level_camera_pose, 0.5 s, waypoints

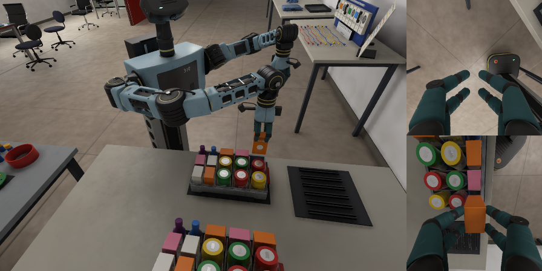R 184 512 578, 0 100 -3, 17 3 98, 30, tips 18 -22 130, 19 25 131, -19 24 131, -19 -22 131. L 321 473 895, 0 100 0, -82 0 -57, 14, tips 18 15 131, 19 -15 131, -19 -16 131, -19 15 131. Base. Camera 703, -4 66 75, 100 6 0
R546628394500600497517503598030t500500500i500500500m500500500r500500500 L580618474500600500418500443014t500500500i500500500m500500500r500500500 B500500500

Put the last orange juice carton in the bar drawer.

R546640394500600498516502599016t500522491i500465483m500465483r500532484
